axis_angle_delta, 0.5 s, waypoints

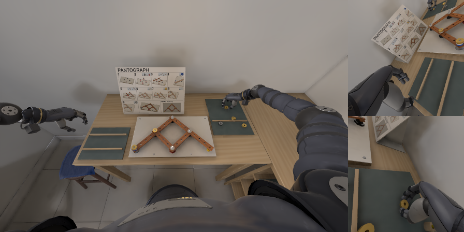R 611 -462 24, 0 0 -100, 79 61 0, 18, tips 15 31 124, 24 64 125, 6 64 125, -10 41 57, -21 40 52. L 502 413 151, 0 0 -100, -74 68 0, 41, tips 15 -19 124, 24 -75 125, 6 -75 125, -10 -40 65, -21 -39 59. Base. Head -9 53. Camera 124 -11 640, 60 -9 -80, -15 -99 0

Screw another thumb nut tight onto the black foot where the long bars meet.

right position: -0.1 1.2 4.7; rotation: 0.00 -0.01 1.00 1.9; gripper: 0.3; thumb: 0.2 2.4 -0.9; index: -0.2 -1.3 -0.4; middle: 0.0 -1.2 -0.5; ring: -0.1 0.2 -0.1; little: 0.0 0.1 -0.1
left position: 0.0 0.0 0.0; gripper: 4.1; thumb: 0.0 0.0 0.0; index: 0.0 0.0 0.0; middle: 0.0 0.0 0.0; ring: 0.0 0.0 0.0; little: 0.0 -0.1 -0.1
base: 0.0 0.0 0.0
